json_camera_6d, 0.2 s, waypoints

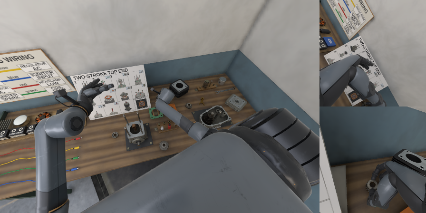R -8 -69 907, -42 39 82, 44 -70 57, 12, tips 16 26 108, 26 65 109, 6 44 68, -13 40 60. L -240 -95 521, 63 -58 51, 74 24 -63, 96, tips 17 13 122, 29 -106 123, 6 -107 125, -18 -107 121. Base. Camera 738, 0 -55 -83
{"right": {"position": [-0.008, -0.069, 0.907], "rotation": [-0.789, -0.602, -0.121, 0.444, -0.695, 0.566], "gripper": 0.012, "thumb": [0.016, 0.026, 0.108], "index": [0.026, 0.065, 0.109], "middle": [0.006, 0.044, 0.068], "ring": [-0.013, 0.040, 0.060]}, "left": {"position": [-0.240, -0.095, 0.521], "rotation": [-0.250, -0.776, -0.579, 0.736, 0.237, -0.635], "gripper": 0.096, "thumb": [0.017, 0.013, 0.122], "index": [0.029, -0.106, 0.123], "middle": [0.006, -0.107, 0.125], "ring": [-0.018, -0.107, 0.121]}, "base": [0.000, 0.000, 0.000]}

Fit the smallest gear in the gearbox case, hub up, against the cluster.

{"right": {"position": [0.016, -0.089, 0.858], "rotation": [-0.836, -0.521, -0.174, 0.336, -0.735, 0.589], "gripper": 0.000, "thumb": [0.019, 0.037, 0.104], "index": [0.025, 0.054, 0.104], "middle": [0.006, 0.044, 0.065], "ring": [-0.013, 0.040, 0.059]}, "left": {"position": [-0.240, -0.094, 0.520], "rotation": [-0.250, -0.775, -0.580, 0.736, 0.237, -0.635], "gripper": 0.096, "thumb": [0.017, 0.013, 0.122], "index": [0.029, -0.106, 0.124], "middle": [0.006, -0.107, 0.125], "ring": [-0.018, -0.107, 0.121]}, "base": [0.000, 0.000, 0.000]}
